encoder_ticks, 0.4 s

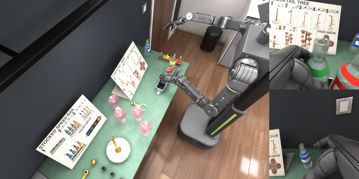R joints 48 47 -45 70 95 -39 23, 664 -266 271, 13 76 -64, 98 -17 0, 81, tips 13 -11 103, 18 88 105, 3 90 105, -10 90 102, -23 85 87. L joints 0 16 -22 102 7 -39 71, 520 93 113, 33 -66 -68, -89 -45 0, 52, tips 13 -3 106, 17 -67 105, 3 -68 105, -10 -65 102, -23 -66 92. Torso joints 881. Base. Camera 303 946 1205, 29 -46 -84, -87 -49 -3
2595,2586,1537,2844,3126,1606,2306,81,13,-11,103,18,88,105,3,90,105,-10,90,102,-23,85,87,2050,2231,1803,3206,2123,1608,2852,52,13,-3,106,17,-67,105,3,-68,105,-10,-65,102,-23,-66,92,881,0,0,2048

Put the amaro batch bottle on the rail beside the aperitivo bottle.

2595,2585,1537,2843,3126,1605,2305,81,13,-11,104,18,89,105,3,90,105,-10,91,102,-23,88,85,2050,2229,1802,3200,2122,1612,2851,50,13,-2,106,17,-67,105,3,-68,105,-11,-66,102,-23,-66,92,881,0,0,2048
